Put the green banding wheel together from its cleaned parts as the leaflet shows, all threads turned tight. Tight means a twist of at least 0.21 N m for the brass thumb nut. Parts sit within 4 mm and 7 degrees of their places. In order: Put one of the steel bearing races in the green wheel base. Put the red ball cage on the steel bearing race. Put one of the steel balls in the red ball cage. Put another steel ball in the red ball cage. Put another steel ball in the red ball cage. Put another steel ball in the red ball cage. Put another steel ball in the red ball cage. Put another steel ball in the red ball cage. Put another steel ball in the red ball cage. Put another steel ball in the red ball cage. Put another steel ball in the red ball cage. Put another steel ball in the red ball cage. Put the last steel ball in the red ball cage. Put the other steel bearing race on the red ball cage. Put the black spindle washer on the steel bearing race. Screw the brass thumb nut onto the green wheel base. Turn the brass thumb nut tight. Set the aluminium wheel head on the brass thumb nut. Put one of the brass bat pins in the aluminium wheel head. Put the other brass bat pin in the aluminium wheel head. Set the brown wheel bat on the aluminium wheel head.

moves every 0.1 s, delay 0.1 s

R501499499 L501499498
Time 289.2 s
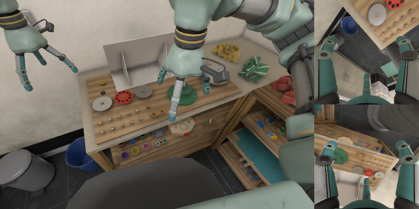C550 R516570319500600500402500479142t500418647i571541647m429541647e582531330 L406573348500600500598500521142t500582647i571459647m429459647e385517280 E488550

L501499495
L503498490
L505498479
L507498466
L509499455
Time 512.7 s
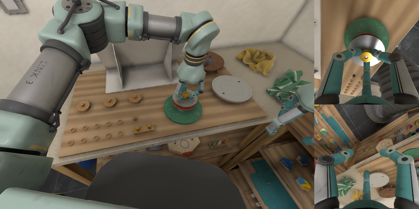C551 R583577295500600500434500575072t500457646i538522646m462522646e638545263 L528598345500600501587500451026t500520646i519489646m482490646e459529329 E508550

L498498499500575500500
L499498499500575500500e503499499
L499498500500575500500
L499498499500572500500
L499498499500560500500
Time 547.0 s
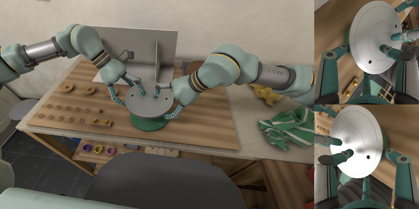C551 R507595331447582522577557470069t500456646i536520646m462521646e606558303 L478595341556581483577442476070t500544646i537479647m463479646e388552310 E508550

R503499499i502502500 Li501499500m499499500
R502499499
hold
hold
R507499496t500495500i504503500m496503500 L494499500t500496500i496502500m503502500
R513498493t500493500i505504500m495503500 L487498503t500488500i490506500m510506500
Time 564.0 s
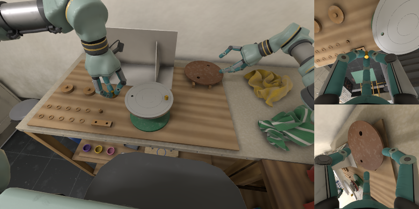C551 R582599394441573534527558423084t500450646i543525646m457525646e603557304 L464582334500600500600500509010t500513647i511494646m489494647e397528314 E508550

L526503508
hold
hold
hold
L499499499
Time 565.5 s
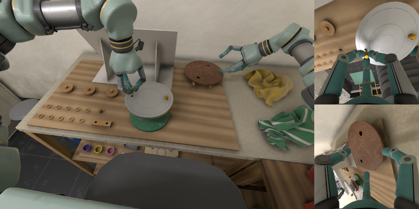C551 R582599394441573534527558423084t500450646i543525646m457525646e603557304 L477584338500600500600500509010t500513647i511494646m489494647e408528321 E508550

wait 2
L499502499
L498505499
L498508499
L498508499
L499507499
L499506499
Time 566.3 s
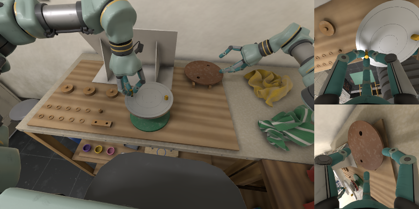C551 R582599394441573534527558423084t500450646i543525646m457525646e603557304 L476587338500600500600500509010t500513647i511494646m489494647e408530321 E508550

hold
hold
hold
hold
L500501499
L500503499
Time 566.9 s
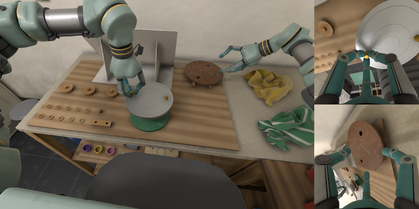C551 R582599394441573534527558423084t500450646i543525646m457525646e603557304 L476588338500600500600500509010t500513647i511494646m489494647e407531321 E508550

L500504499
L499504498
hold
hold
hold
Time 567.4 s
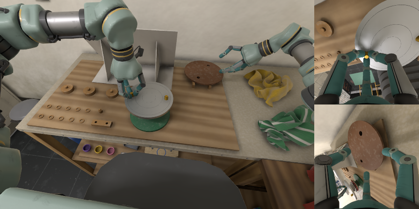C551 R582599394441573534527558423084t500450646i543525646m457525646e603557304 L476590338500600500600500509010t500513647i511494646m489494647e407532321 E508550

L500499499
hold
Lt500495498i495503498m506504497
Lt500498499i498501499m502501499
L499497499t500501500i501500500m499500500
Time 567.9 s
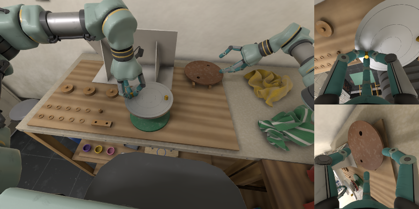C551 R582599394441573534527558423084t500450646i543525646m457525646e603557304 L476590338500600500600500509010t500513647i512493646m489494647e407532321 E508550

L499495499t500502500i502499500m498499500
L500490499t500503500i503498500m497498500
L506480500502501499500t500504500i503498500m496498500
L515471501503503498500t500511500i510494500m490494500
L533473505507508496500t500519500i516491500m484491500
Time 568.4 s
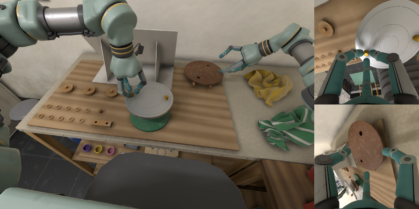C551 R582599394441573534527558423084t500450646i543525646m457525646e603557304 L478585338501600502600499508022t500519647i517490646m484491647e409529321 E508550

L550482508510512495500t500523500i522487500m478488500
L562493511512515493500t500524500i522487500m478487500
L566497512513516493500i515491500
L566498513513516492500
L565498514514516492500
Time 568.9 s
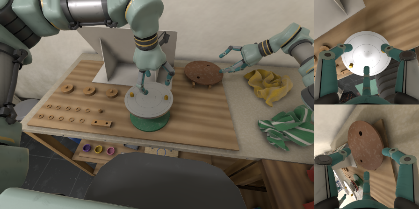C551 R582599394441573534527558423084t500450646i543525646m457525646e603557304 L502580344511598516599491487081t500549647i542476647m458476647e425526326 E508550

L562501520514516491500
L559504527515517491500
L552508537516517492500
L545512544517516494500
L536515552517515495500
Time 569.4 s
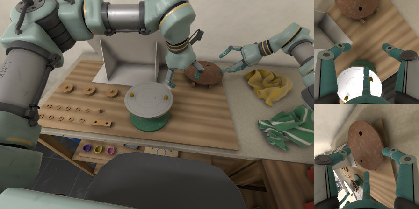C551 R582599394441573534527558423084t500450646i543525646m457525646e603557304 L527582357528591532591486461083t500550647i543475647m457475647e441532330 E508550

L529518556517515495500
L525519559517514495500
L523520559518513496500
L522522556518512497500
L520524550516511497500
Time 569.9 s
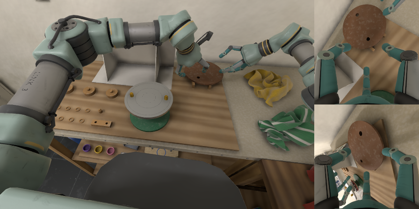C551 R582599394441573534527558423084t500450646i543525646m457525646e603557304 L539590380539581545581493442083t500550647i543475647m457475647e447541332 E508550

L512525534511508498500
L505523518
L499515505
hold
hold
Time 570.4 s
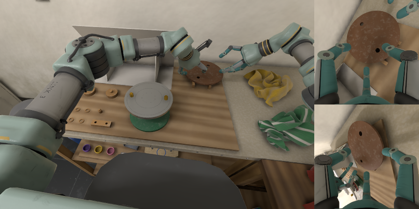C551 R582599394441573534527558423084t500450646i543525646m457525646e603557304 L544599391545574550576499435083t500550647i543475647m457475647e453552332 E508550

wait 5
L498498498
hold
hold
L498499499
hold
hold
hold
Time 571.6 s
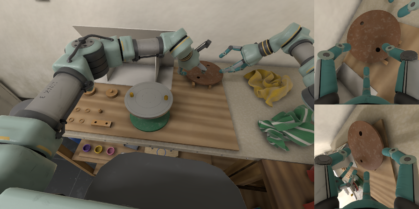C551 R582599394441573534527558423084t500450646i543525646m457525646e603557304 L543599391545574550576499435083t500550647i543475647m457475647e452552332 E508550

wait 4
R497498496
hold
hold
hold
R497504497 L498504498
R497510496 L498510498
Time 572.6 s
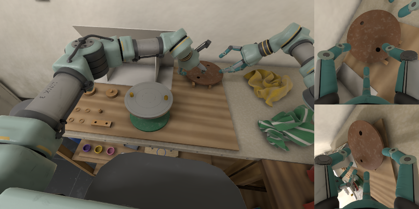C551 R581599394441573534527558423084t500450646i543525646m457525646e604557304 L543599391545574550576499435083t500550647i543475647m457475647e452552332 E508550

R497517496 L497517498
R497519496 L498519498
R497520497 L499520499
R495518499 L501518500
R492513501 L504513502
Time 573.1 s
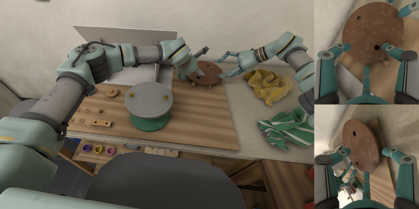C551 R581606394441573534527558423084t500450646i543525646m457525646e603561303 L543606391545574550576499435083t500550647i543475647m457475647e452556332 E508550

R488507503 L507507505
R486502503500500499500 L509501507
R487499503 L509499506
R490498501 L506499503
hold
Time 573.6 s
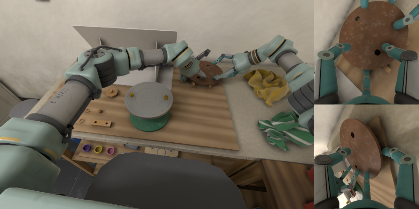C551 R577610396441573534527558423084t500450646i543525646m457525646e598563306 L547610394545574550576499435083t500550647i543475647m457475647e458559331 E508550

hold
R498498496
hold
hold
R498498495506500501500 L499497497507500500500e499506500
R498497494512500501500 L499496496512500501500
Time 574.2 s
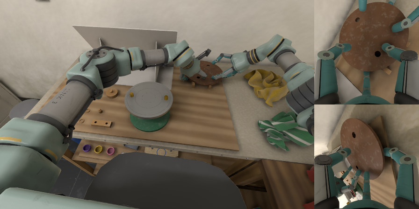C551 R576610396441573534527558423084t500450646i543525646m457525646e598563306 L547610394545574550576499435083t500550647i543475647m457475647e458559331 E508550

R499494492514500501500 L499494494514500501500
R499490493512500501500 L500490494511500500500
R499485495 L499486496507500500500
R498482496 L497482497
R497475494i500498500 L497475495
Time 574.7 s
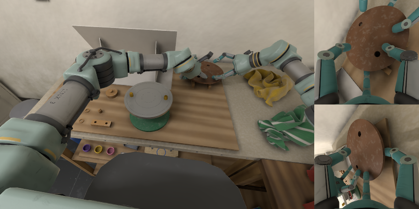C551 R576606395440566545526569433085t500450646i544527646m456524646e610567297 L547606393544565561576510435085t500550647i543475647m455475647e455559332 E508550

R497468490 L497468491
R496463484501501500500 L496463486m502500499
R493462479501502500500i499497500m500502500 L493462481500501500500
R488465469500505500500 L487466475500505500500t500501499
R483469460500509500500i498496501m501502501 L482469470500509500500m503500500
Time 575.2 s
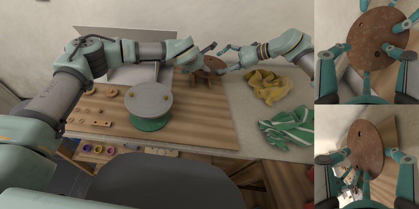C551 R575594390440566546525570433085t500450646i544526646m456524646e616563293 L546594388545565561575510435084t500550647i543475647m456475646e452551332 E508550

R479474452500511499500 L478474466500512501500
R476477448500512499500 L476477463500512501500
R474479447500512500500m501502500 L476479462500513500500t500500501
R473479448500513500500 L475480463500513500500
R469481451500513500500i498497499 L472481466500513500500
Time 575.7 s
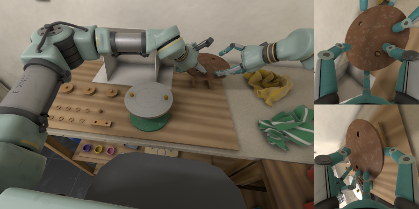C551 R566583369450566556512570429085t500450646i544525647m456524647e631560276 L536583372555565552562510422084t500551647i543475647m456475647e434543331 E508550

R464483454500513500500m501503500 L467483470500514500500
R457487459500515500500 L461487476499516500500
R451489464500517500500 L457489484499518500500
R446492472500518500500 L453492492500518501500
R444494478500518500500m501502499 L452494497500518500500m503499500
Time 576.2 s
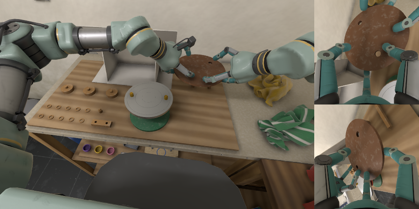C550 R551578353463566565498570428084t500450646i543525647m457525647e631557276 L523578363565565539545510411084t500551647i543475647m456475647e418541328 E508550

R443496482500518500500 L451497500500518500500
R442496483500517500500i498498499 L451497501500518500500
R441497481499517500500e435465557 L452498498500518500500
R442497477499517500500e426443550 L454497493500518500500
R445497471500517499500e419427541 L457498486500517500500
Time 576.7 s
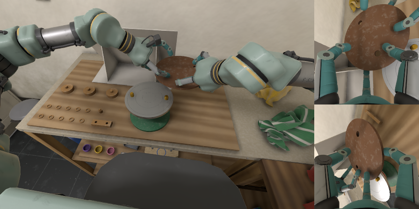C551 R528577345480566572479569431084t500450646i543524646m457526646e612549298 L503577362573565522520510403084t500550647i543475647m457475647e399543318 E508550

R449497467500517499500i499499500e412427530 L459497481501517500500m502500500
R451498462500516499500m500501501e407436521 L462498475501516501500
R453499460500516500500e403443510 L465498472500516501500
R455499459500515500500e402448499 L468499470500516501500
R458499460500515500500e406455490 L470499470500515500500
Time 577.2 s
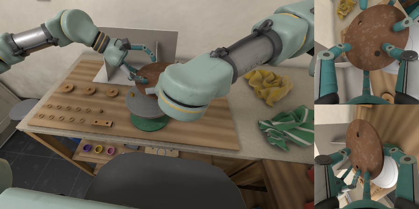C551 R505577329499565576462570439085t500450646i543525646m457526647e566515310 L485577352576565502495510401084t500550647i543475647m457474647e385547308 E508550

R464504466499513500500e421469487 L475504474500513500500m501501500
R473509473499510500500m501500500e439484489 L481508480500510500500m501501499
R484512484e463497494 L490512488500506501500
R494511492i499498500m500499500 L497511494m502501499
R500508498 L501507498
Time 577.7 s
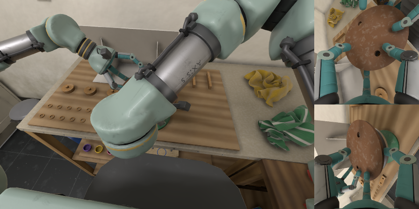C550 R495580320509566575455570444085t500450646i543525646m457526647e543507307 L478580345576565492482510402085t500550647i543475647m456475646e381549304 E508550

hold
Rm501500500 Lt500499499
L500499498
Lm503500500
Ri498497500
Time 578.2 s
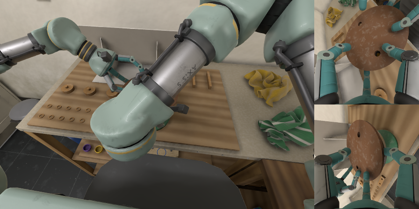C551 R495582319509566575455569444085t500450646i544525646m456525647e541508307 L478582344575565492481509402084t500550646i543475647m456475646e381550303 E508550

Ri498497501
R502498499m501501500 L502498499t500501501
R504498500 L503498499m503500501
Ri498497500 L504498498
R503499500 L503498498m504500501
hold
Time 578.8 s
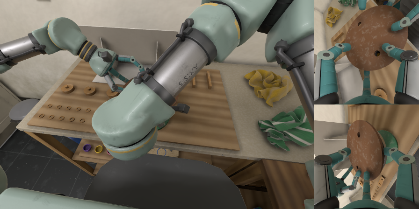C551 R495581320509566574455569444084t500450646i544525647m457525647e542508307 L478582344575565492481509402084t500550647i543475647m456475647e381550303 E508550

R501499499i497497499 Lm504501500
Rm500501500
Lm504502499
hold
Ri497498499 Lm504502499
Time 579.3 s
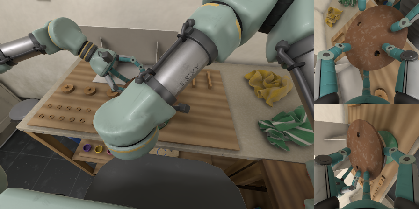C551 R495582320509566574455569444084t500450646i544524647m457525647e542508307 L478582344575566492481509402084t500550647i543475647m457474647e381550303 E508550

Lt500500499
hold
Rm500501500
hold
Rm500501500
Lm503502500
Ri498498500
R500499498500501499500 L500499499501501500500
R497501497501503499500 L499500499501502499500
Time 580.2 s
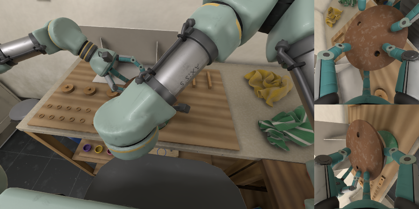C551 R495582320509566574455569444084t500450646i543525646m457525646e542508307 L478582344575566492481510402084t500550646i543475647m457475647e381550303 E508550

R494504496501504499500 L498503498501503499500
R495508497 L498507498t500500501
R497511498 L499510498
R500512499 L501511499
R502511499499500501500 L502510499499500502500
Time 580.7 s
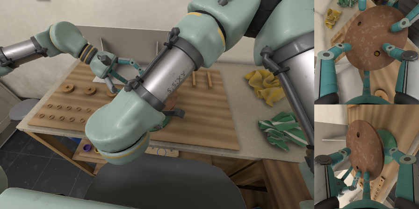C551 R494585319512565575453570446084t500450646i544525646m457525646e537510307 L477585344576565490479510403084t500550647i543475647m457475647e381552303 E508550

R503507500496500505500m499501500 L503507500497500506500
R504503501494500509500 L504503500495500509500
R504500501493500510500i497498500 L504500501493500511500
R504499501494500509500 L504499500494500509500m502501500
Rm500499500 L502498500496500506500
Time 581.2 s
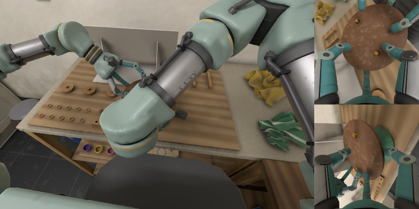C551 R494588320505572570446561442084t500450646i542524646m456526646e545515311 L478588345568572485478501402083t500550647i543475647m458476647e385549307 E508550

R501498499i499500500 Lm500500499
hold
Rm501500500
Ri500500501
Lm500500501
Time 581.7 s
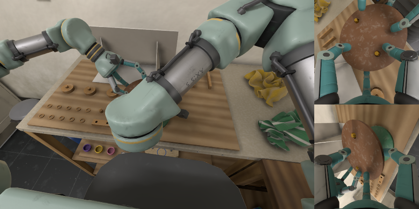C551 R495587320504573569445559441083t500450646i542524647m456525646e547516311 L478588345567573484478499403083t500550647i543475647m458476646e386549308 E508550

R502499499i501500500 Lm499500501
Lm499499501
hold
R501499497 L499499499
R501499491 L494499502
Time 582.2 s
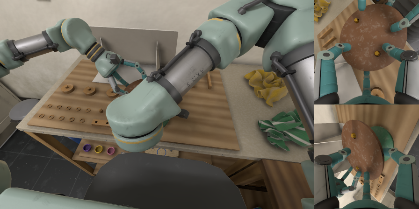C551 R495588320504573569445559441084t500450646i543525647m457525646e547516311 L478588345567573484478499403084t500550647i543475647m457475647e386549308 E508550

R502498484 L488498505
R503494479 L484493507499499500500
R504485480 L483483507498497501500
R504468488 L485466504494493502500
R510457500500498500500 L482454500487486504500
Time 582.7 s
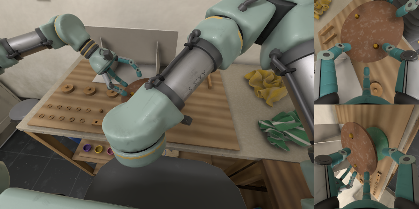C551 R495585314504573569445559441084t500450646i543525647m457525646e545514310 L472585347567573484480497402084t500550647i543475647m457475647e384548307 E508550

R527459520499493501500 L468457495476474506500
R544472535499487501500 L451469491467464508500
R556484546499484501500 L440481490462458509500
R561491548500483500500 L441486490464461509500
R564493544500483500500 L453490492472469507500
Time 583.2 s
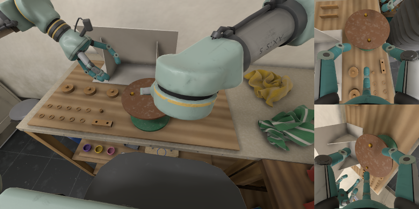C551 R509572325494574567454558433084t500450646i543525647m457525646e572509307 L455571345567573484524459412084t500550647i543475647m457475647e377542299 E508550

R568494536501482500500 L468493494481480505500e491495487
R573496524501481500500 L485496496490489503500
R577497514501480501500 L495497497
R580498506500480501500e582537424
R579498501500481500500
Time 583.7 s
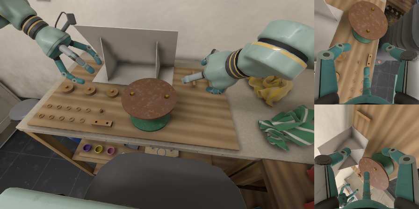C551 R541571338473574562476558422084t500450646i543525647m457525646e624528283 L443569344567573484546443432084t500550647i543475647m457475647e372540292 E508550

R575498499500482500500
R566498499501483500500
R551499500501487500500
R534499500501491500500
R517499499
